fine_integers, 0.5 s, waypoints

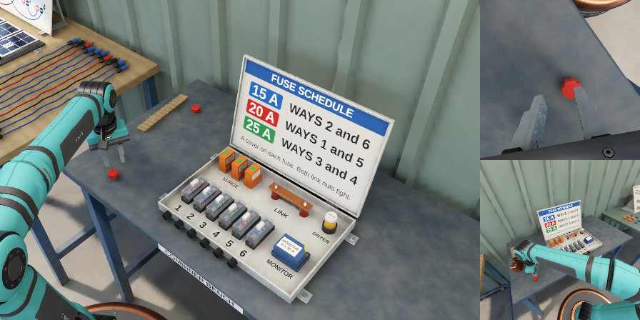R 459 97 76, 0 -1 -100, -68 73 -1, 34. Camera -330 -598 1032, 67 26 -70, 35 -94 -1
45915,9677,7601,11533,-29200,123,3371

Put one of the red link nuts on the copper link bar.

46211,12079,5230,12041,-29016,-19,3371
